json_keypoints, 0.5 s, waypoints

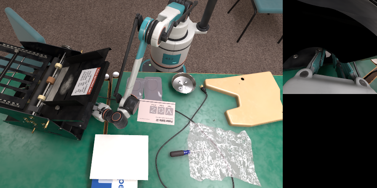R 569 -524 44, -47 -81 -36, -86 50 0, 26. Camera 1022 -216 1078, -46 0 -89, -2 100 1
{"arm": {"points": [624.9, -427.5, 87.5, 588.4, -535.8, 44.3, 548.8, -512.7, 44.2]}}

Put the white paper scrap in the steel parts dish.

{"arm": {"points": [624.2, -428.6, 85.7, 583.5, -534.2, 41.8, 552.5, -516.1, 41.9]}}
